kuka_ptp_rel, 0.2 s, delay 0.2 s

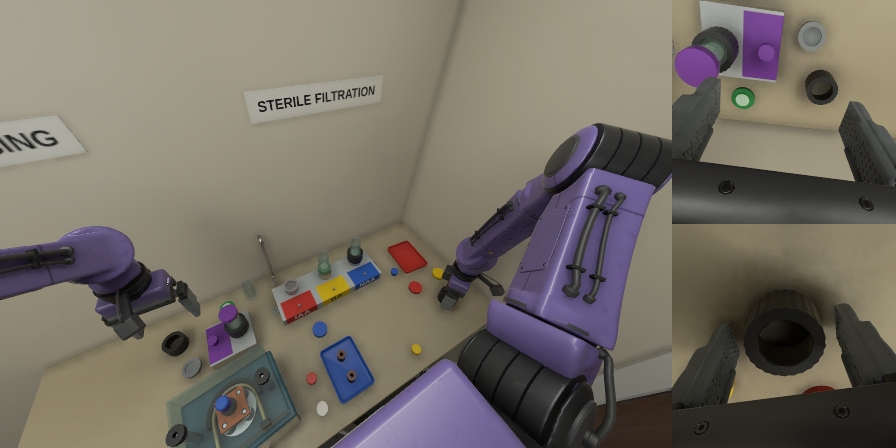R joints 152 45 -46 115 -19 -19 -59, 260 -545 26, -1 0 -100, -44 90 1, 76. L joints 151 14 23 109 -13 -61 46, 471 160 233, 0 0 -100, 7 100 0, 94. Torso joints 824. Base. Camera 122 -42 695, 63 -36 -69, -50 -87 0

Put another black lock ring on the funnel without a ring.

R: PTP_REL {A1 0.03, A2 -0.07, A3 -0.03, A4 0.10, A5 0.00, A6 0.06, A7 0.00}
R: GRIP(45.3)
L: PTP_REL {A1 0.04, A2 0.06, A3 -0.04, A4 0.06, A5 -0.03, A6 0.02, A7 -0.03}
